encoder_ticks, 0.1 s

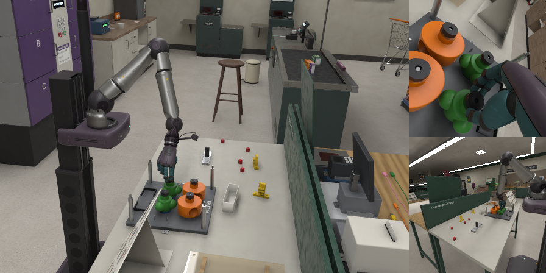R joints -30 50 -38 121 -24 22 117, 409 -134 106, -1 0 -100, -4 -100 0, 25, tips 15 26 124, 24 66 125, 6 66 125, -10 40 62, -21 40 56. Torso joints 828. Base. Camera 724 -1582 964, -11 91 -40, 99 13 4
1709,2614,1613,3421,1773,2294,3382,25,15,26,124,24,66,125,6,66,125,-10,40,62,-21,40,56,828,0,0,2048

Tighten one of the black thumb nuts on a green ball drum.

1728,2612,1631,3397,1805,2351,3402,10,17,45,118,23,55,122,6,54,121,-10,40,59,-21,40,54,829,0,0,2048
